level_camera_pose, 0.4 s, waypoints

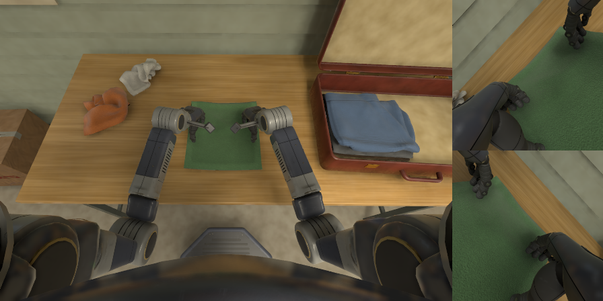R 87 665 425, 0 100 -1, -26 1 97, 74, tips 15 2 125, 21 91 125, 3 91 125, -13 92 122, -27 93 108. L -107 664 425, 0 100 -1, -25 -1 -97, 74, tips 15 -2 125, 21 -91 125, 4 -91 126, -13 -92 122, -28 -93 108. Base. Head 0 63. Camera 1496, 0 89 45, 100 0 0
R522666356500600499474501597074t500500500i500500500m500500500r500500500l500500500 L473666356500600499475499403074t500500500i500500500m500500500r500500500l500500500 B500500500 E500500

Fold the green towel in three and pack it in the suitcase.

R522669356500600499474501597074l500501499 L473668356500600499475499403074l500501500
